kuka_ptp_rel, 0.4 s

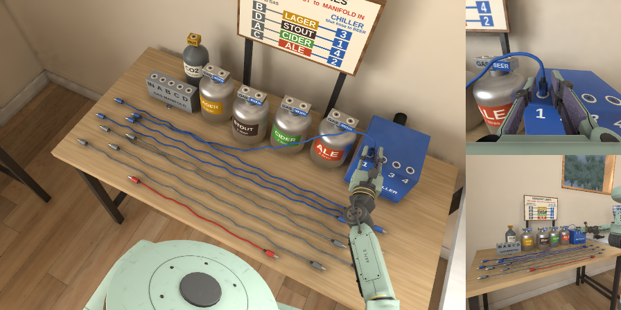R joints 91 106 -100 118 -24 -23 -54, 831 -208 979, 99 11 -5, 11 -99 2, 28. Torso joints 575. Base. Camera 89 -82 1950, 47 23 -85, 46 -89 1

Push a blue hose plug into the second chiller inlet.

PTP_REL {A1 9.91, A2 -5.27, A3 6.69, A4 0.68, A5 -4.42, A6 20.99, A7 2.35}
